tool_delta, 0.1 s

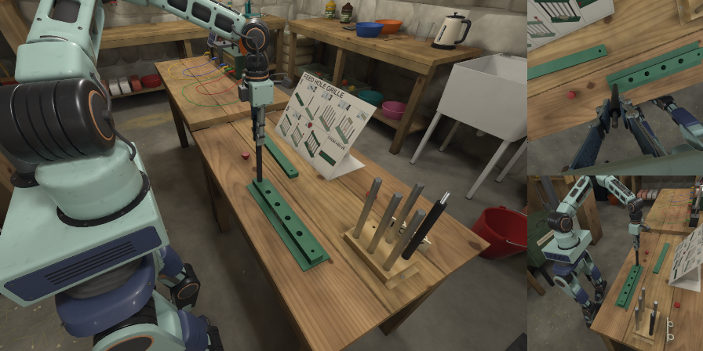R -21 404 658, 0 100 0, 36 0 -93, 19. Base. Camera 621, -1 65 76, 100 1 0

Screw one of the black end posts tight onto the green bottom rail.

R500499497500500500481 B500500500
